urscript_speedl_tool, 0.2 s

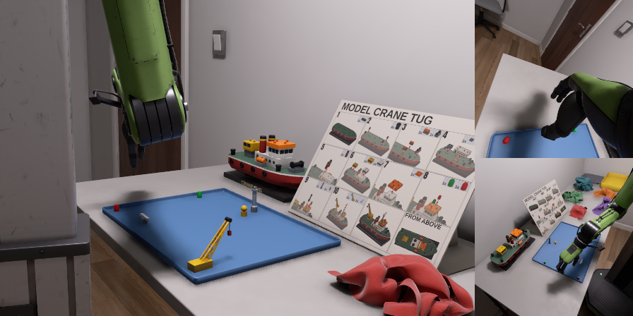R -238 277 1225, 3 100 3, -7 -3 100, 61, tips 15 8 124, 24 85 125, 6 85 125, -10 41 66. Base. Camera 397, 1 22 98, 100 -2 0

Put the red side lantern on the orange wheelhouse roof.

speedl(in_tool([0.116, -0.178, 0.072, 0.05, 0.07, -0.36]), a=5)
rq_move(93)
set_thumb([0.000, 0.000, 0.000])
set_index([0.000, 0.000, 0.000])
set_middle([0.000, 0.000, 0.000])
set_ring([0.000, 0.000, 0.000])
set_base([0.000, 0.000, 0.00])
